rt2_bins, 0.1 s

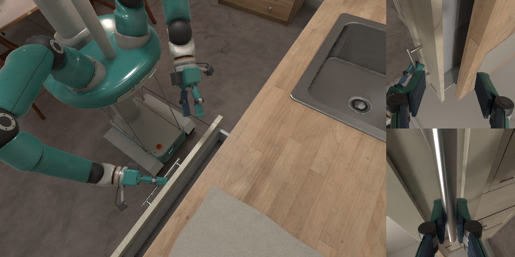R 565 -276 794, 81 51 -30, -35 0 -94, 11. L 557 -71 962, 53 -54 -65, 77 0 63, 58. Camera 782 -311 1481, -33 34 -88, 81 59 -7

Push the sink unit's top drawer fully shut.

0 146 128 128 128 128 128 254 128 128 128 128 128 128 100
